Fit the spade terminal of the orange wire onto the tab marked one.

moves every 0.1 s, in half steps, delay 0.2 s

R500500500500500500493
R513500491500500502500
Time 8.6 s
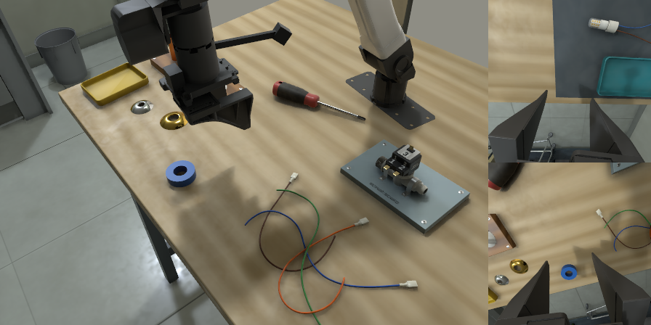C544 R489605389503600501546500411075 L557607257501600501546501411075

R532498475498502504488
R554498459497504506500
R567498444497504508488
R574500436495504510500
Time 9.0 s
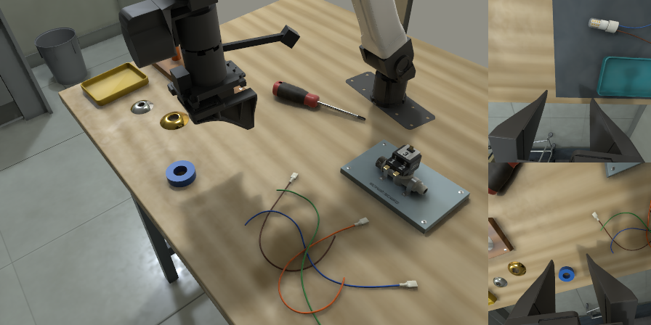C544 R495606384501600500545500411056 L557607257501600501546501411075

R576502437495504510488
R578504437497504510500
R580508433497504510489
R580514433497504510500
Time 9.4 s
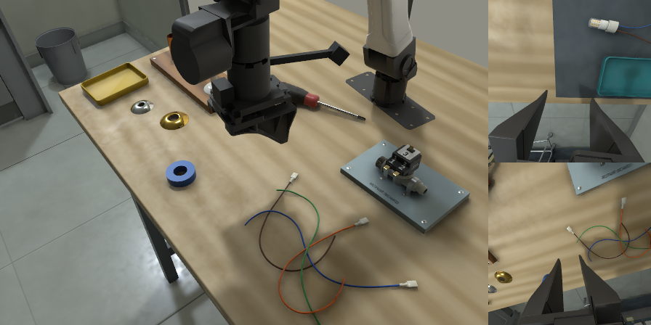C544 R510606372496600498543500410032 L557607257501600501546501411075

R578520433495504508500
R576530437497504508500
R574544442497504508500
R565556452499504508500
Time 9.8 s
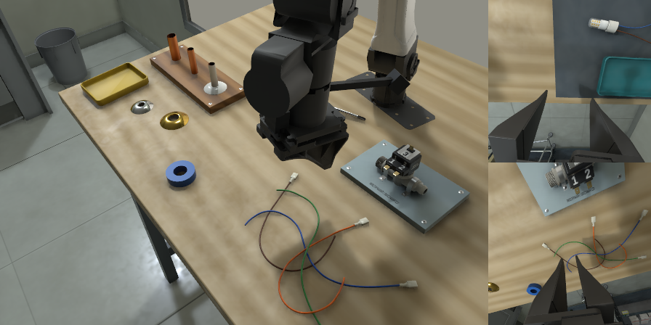C544 R525610358490599495540500409021 L557607257501600501546501411075

R549564464499504506500
R532560477
R517550491
R506534499
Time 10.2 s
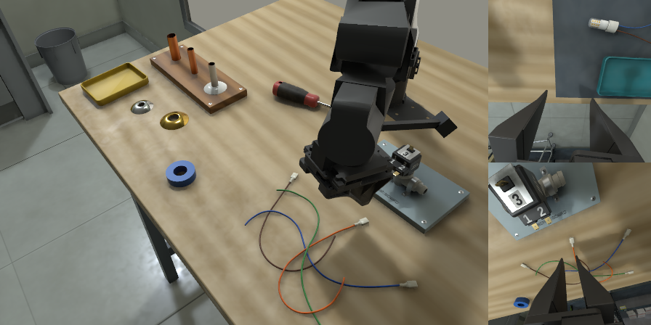C544 R535621351486599494538500408021 L557607257501600501546501411075

R504522500
R502512500
hold
R500506502
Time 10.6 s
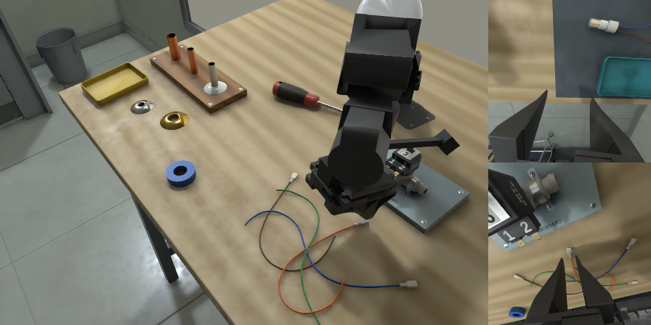C544 R536625350486599494538500408021 L557607257501600501546501411075

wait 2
R500514502502502502497
R496524502502504502500
R498528504500506500500
R500526502500504500500
R500522502
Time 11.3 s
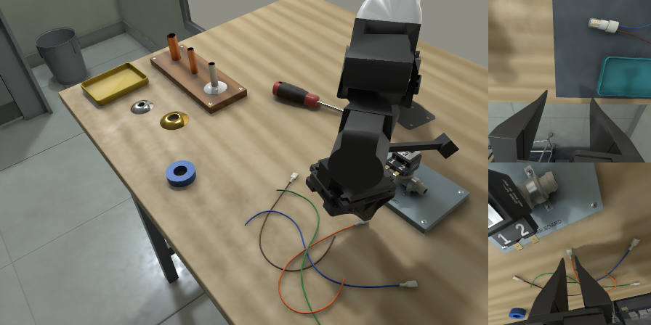C544 R535628351486599495537500407018 L557607257501600501546501411075

R498518500
R498512502
hold
R498508502502502500481
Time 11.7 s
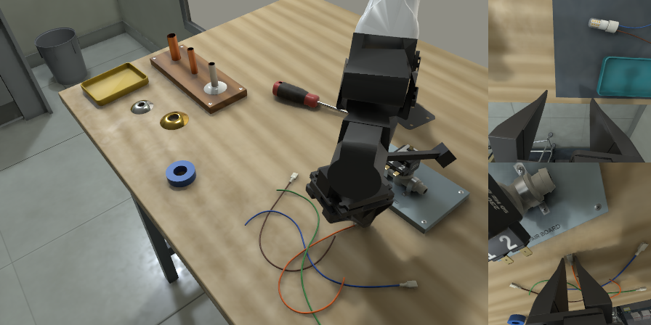C544 R536631351486599494536500407018 L557607257501600501546501411075

hold
hold
hold
hold
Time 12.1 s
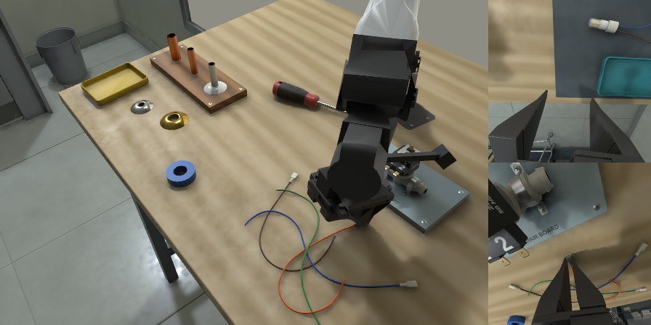C544 R536631350486599494535500406008 L557607257501600501546501411075

hold
R496486504500494502500
R496462504498488502500
R497440510498482502500
R500430518498478502500
R511438535498476502500
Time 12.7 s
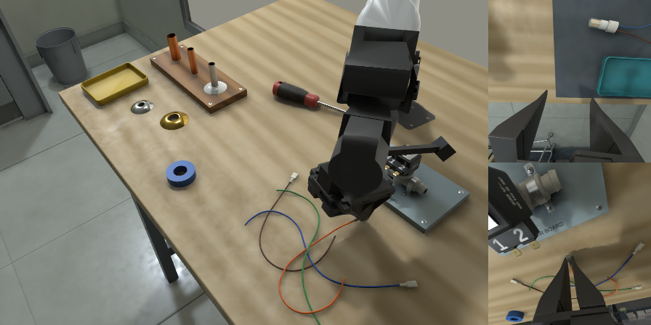C544 R536625352486599493542500409008 L557607257501600501546501411075

R522454550500476500500
R524474546500482500500
R523490532500486500500
R520496518
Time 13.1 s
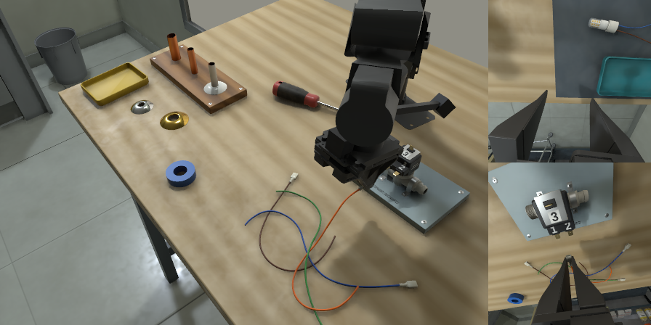C544 R539616360486599490556500417008 L557607257501600501546501411075

R517498510
hold
hold
hold
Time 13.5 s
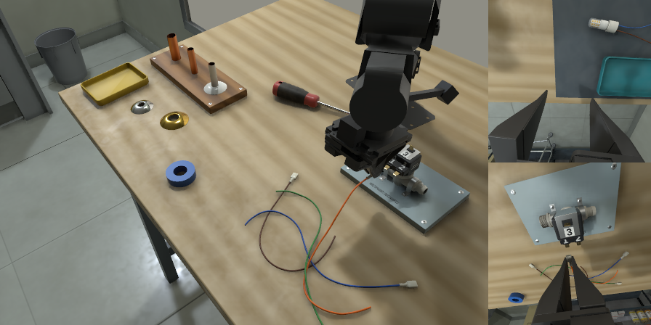C544 R541616361486599490558500418008 L557607257501600501546501411075

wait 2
R508498503
R510500503500500498500
R512502503
R510502505
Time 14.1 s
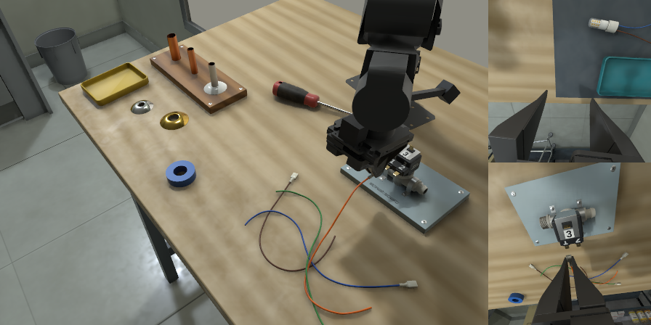C544 R542616361487599490558500418008 L557607257501600501546501411075

R510502505
R508502505
R506500503
hold
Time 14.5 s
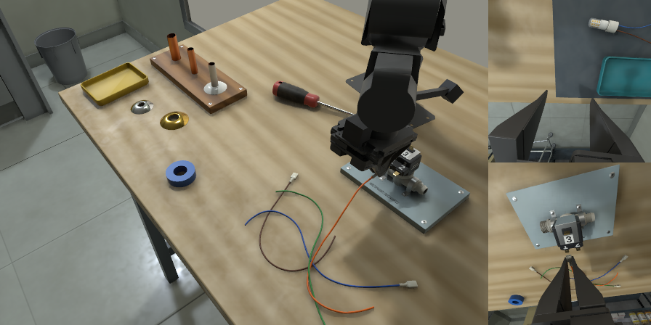C544 R543617362487599491558500418008 L557607257501600501546501411075

hold
R504498500500500498500
R506496503
R510496503500498498500
R508498505500500496500
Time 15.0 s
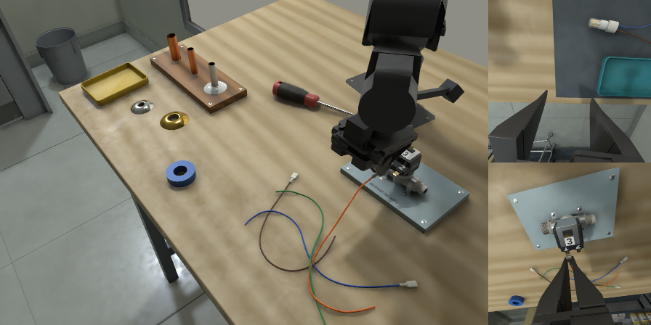C544 R544617363488599491558500418008 L557607257501600501546501411075

R509498509502500496500
R511498511504498496500
hold
hold
R551502559524498480500
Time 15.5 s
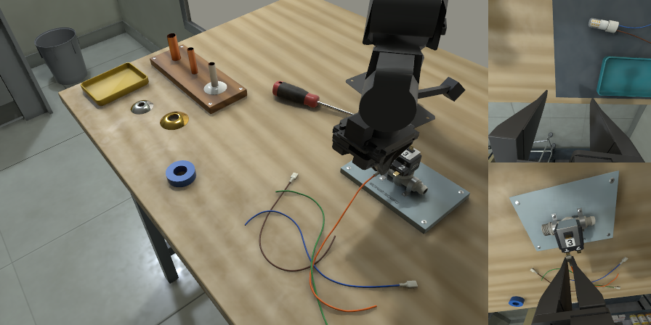C544 R544616363488599492558500419008 L557607257501600501546501411075

R591500609544494462500
R624490656565494446500
R657476697585490429500
R669468714590474420500
R675462721590466414500
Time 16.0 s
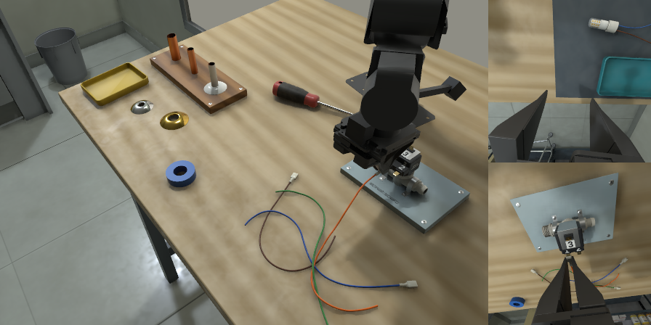C544 R545617365490599493558501419008 L557607257501600501546501411075

R675458723602506421500
R674456727611548430500
R675458723604516419500
R675458717593464406500
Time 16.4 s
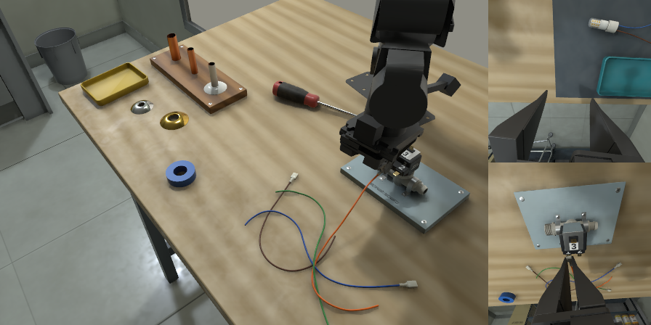C544 R546617366487599494556502417008 L557607257501600501546501411075

R673456721599488411500
R670456724609538426500
R671456720604516419500
R671458716593470408500
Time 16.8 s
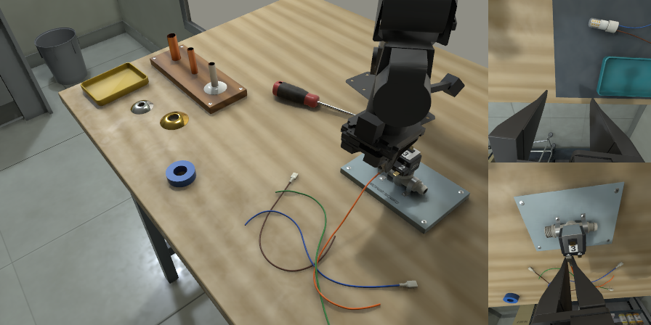C544 R547617366488599493560502420008 L557607257501600501546501411075

R673456719597482410500
R671458720604518421500
R660464705597516427500
R644474680583496429500
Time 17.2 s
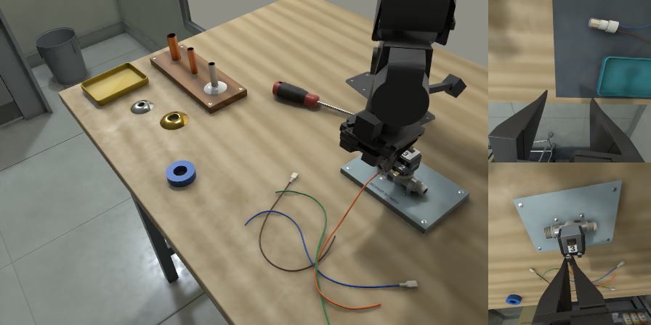C544 R547617366488599493561502420008 L557607257501600501546501411075

R609490628559490445500
R566504574535492465500
R524504522511498485500
R486498481492502501500
